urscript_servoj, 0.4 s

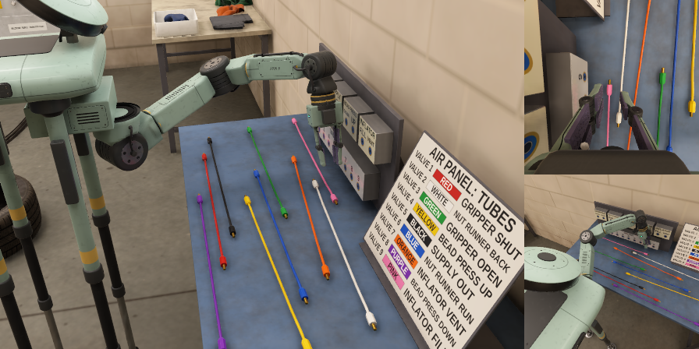R joints -34 109 79 84 -114 -88 36, 774 -167 137, 6 -26 -96, -100 0 -6, 28. Torso joints 592. Base. Camera 385 -1384 800, 14 86 -49, 98 -19 -4
servoj([-0.5891, 1.8994, 1.3709, 1.4633, -1.9883, -1.5430, 0.6274])
rq_move(196)
set_torso([0.592])
set_base([0.000, 0.000, 0.0000])

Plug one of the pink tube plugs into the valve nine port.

servoj([-0.5777, 1.8504, 1.4245, 1.4570, -1.9268, -1.5458, 0.6506])
